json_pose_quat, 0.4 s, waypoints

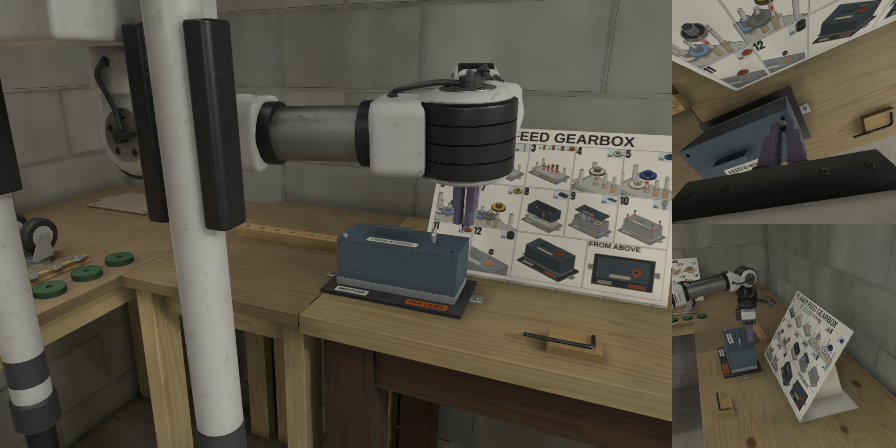R 625 -298 135, 1 0 -100, -18 -98 -1, 9. Base. Camera -237 -459 399, 86 41 -31, 42 -91 -1
{"arm": {"position": [0.625, -0.298, 0.135], "rotation": [0.002, -0.996, 0.088, -0.002], "gripper": 0.009}, "base": [0.000, 0.000, 0.000]}

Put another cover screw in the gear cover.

{"arm": {"position": [0.625, -0.297, 0.129], "rotation": [0.004, -0.997, 0.082, -0.003], "gripper": 0.000}}
